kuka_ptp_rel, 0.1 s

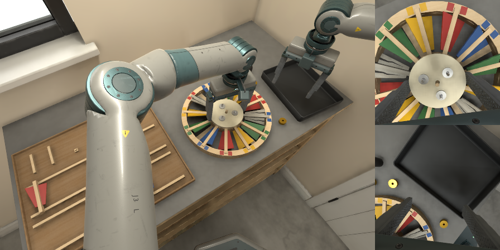R joints 105 51 -107 96 -82 83 -85, 628 -345 959, 0 0 -100, -78 -62 0, 111. L joints 102 -3 -114 73 109 -71 72, 631 -110 904, 0 0 -100, -2 100 0, 120. Torso joints 674. Base. Camera 248 128 1549, 49 -12 -86, -28 -96 -3

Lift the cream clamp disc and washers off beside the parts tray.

L: PTP_REL {A1 0.30, A2 0.07, A3 0.22, A4 0.07, A5 0.17, A6 -0.29, A7 -0.01}
L: GRIP(110.3)
